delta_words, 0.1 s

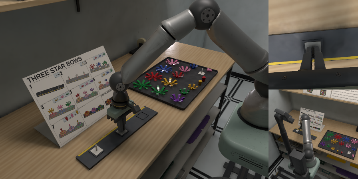R -52 624 683, 0 100 -1, -65 0 -76, 5. Camera 1455, 0 53 84, 100 0 0

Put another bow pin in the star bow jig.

R right 0 open 15
